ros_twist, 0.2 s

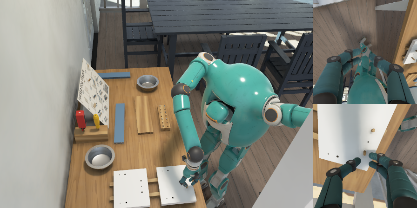R 447 142 94, 1 0 -100, -99 16 -1, 18, tips 0 -18 145, 12 17 147, -12 17 146. L 264 444 189, -10 -25 -96, 72 -68 10, 18, tips 0 18 145, 12 -17 147, -12 -17 146. Base. Camera 1038 570 1283, -47 -56 -68, -79 61 4

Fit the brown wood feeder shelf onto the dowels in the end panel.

right_twist: {linear: {x: -0.001, y: -0.002, z: 0.014}, angular: {x: 0.00, y: 0.00, z: 0.00}}
right_gripper: {position: 0.018}
right_thumb: {thumb_x: 0.000, thumb_y: 0.000, thumb_z: 0.000}
right_index: {index_x: 0.000, index_y: 0.000, index_z: 0.000}
right_middle: {middle_x: 0.000, middle_y: 0.000, middle_z: 0.000}
left_twist: {linear: {x: 0.000, y: 0.000, z: 0.000}, angular: {x: 0.00, y: 0.00, z: 0.00}}
left_gripper: {position: 0.018}
left_thumb: {thumb_x: 0.000, thumb_y: 0.000, thumb_z: 0.000}
left_index: {index_x: 0.000, index_y: 0.000, index_z: 0.000}
left_middle: {middle_x: 0.000, middle_y: 0.000, middle_z: 0.000}
cmd_vel: {linear: {x: 0.000, y: 0.000}, angular: {z: 0.00}}
